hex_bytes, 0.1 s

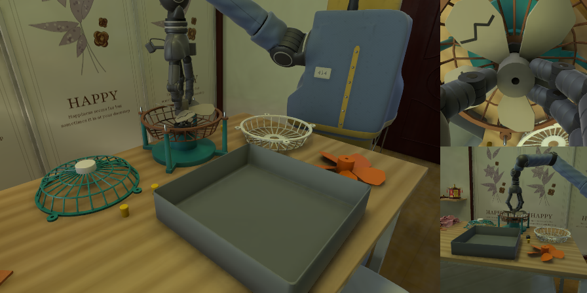R -114 213 776, 0 100 0, 14 0 99, 31, tips 0 -28 176, 15 26 179, -15 25 178. Base. Camera 384, 0 43 90, 100 1 0

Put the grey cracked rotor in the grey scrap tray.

7F07EC77E8047F981EE4A80081B7F88007F37F38007F37F3800800800
